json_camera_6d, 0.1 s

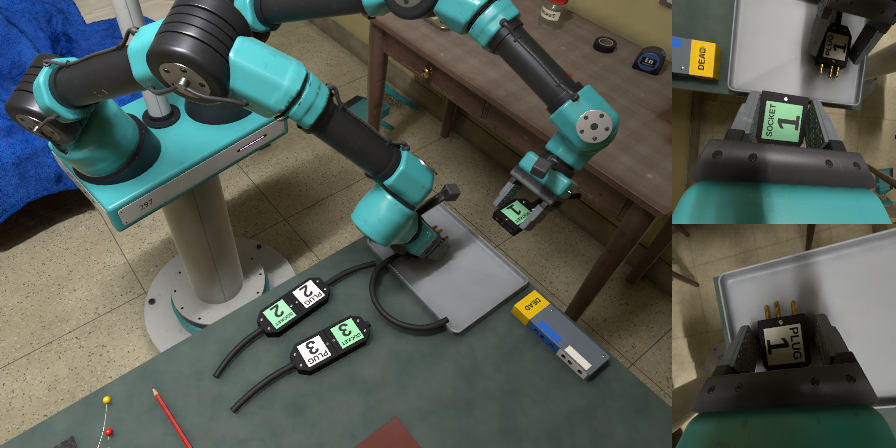R 176 24 1009, 54 20 82, 56 64 -52, 70. L 329 -21 955, -55 76 34, -56 -64 53, 55. Camera 1621, 0 -64 -77
{"right": {"position": [0.176, 0.024, 1.009], "rotation": [0.631, -0.741, -0.232, 0.562, 0.642, -0.522], "gripper": 0.070}, "left": {"position": [0.329, -0.021, 0.955], "rotation": [-0.619, -0.096, -0.779, -0.562, -0.639, 0.525], "gripper": 0.055}}

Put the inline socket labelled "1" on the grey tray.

{"right": {"position": [0.174, 0.018, 1.000], "rotation": [0.632, -0.740, -0.231, 0.561, 0.642, -0.523], "gripper": 0.070}, "left": {"position": [0.322, -0.015, 0.950], "rotation": [-0.619, -0.096, -0.779, -0.562, -0.638, 0.526], "gripper": 0.045}}
